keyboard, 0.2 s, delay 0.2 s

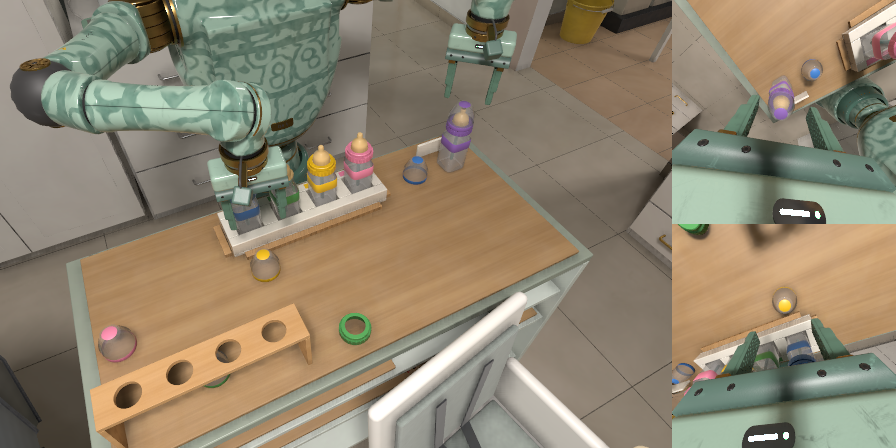R -133 569 511, 0 100 1, -95 0 -31, 73. L 254 502 765, 0 100 -1, -95 0 30, 66. Base. Camera 725, 0 76 65, 100 0 0

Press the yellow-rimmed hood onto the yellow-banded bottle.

R> d1 f22 s1 q1
